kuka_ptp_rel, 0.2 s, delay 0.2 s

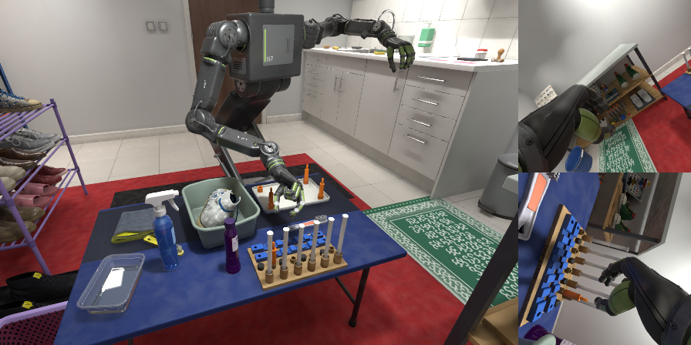R joints 3 28 -32 91 -42 -45 11, 505 -314 148, 46 -73 -50, 85 53 0, 29, tips 14 24 125, 24 69 125, 7 69 125, -10 40 66, -21 39 59. L joints 73 113 -75 121 119 -29 -28, 394 411 499, 36 -14 -92, -85 35 -39, 30, tips 15 -24 124, 21 -69 126, 4 -70 125, -13 -71 121, -27 -72 110. Torso joints 308. Base. Camera 980 -777 631, -70 54 -47, 61 79 0

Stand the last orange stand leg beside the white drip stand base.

R: PTP_REL {A1 0.93, A2 -0.81, A3 0.30, A4 -3.10, A5 -1.97, A6 1.26, A7 1.95}
L: PTP_REL {A1 0.04, A2 0.08, A3 -0.02, A4 0.07, A5 0.04, A6 0.01, A7 -0.04}
L: GRIP(30.6)
